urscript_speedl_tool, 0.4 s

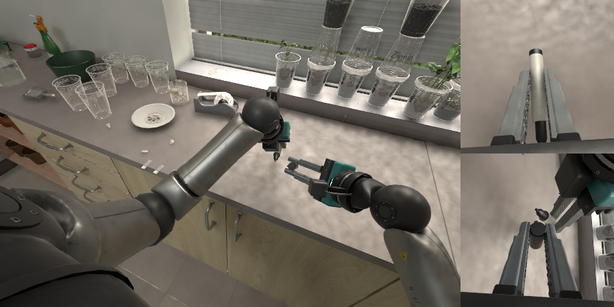R 145 383 346, -42 46 78, 27 -76 59, 17. L 135 412 451, 35 78 51, 94 -25 -25, 16. Camera 1282, 0 70 71, 100 0 0

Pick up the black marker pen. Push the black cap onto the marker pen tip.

speedl(in_tool([0.031, -0.011, -0.026, -0.19, 0.07, -0.66]), a=5) # right
rq_move(254) # right
speedl(in_tool([-0.004, 0.089, 0.008, -0.21, -0.18, -0.03]), a=5) # left
rq_move(255) # left
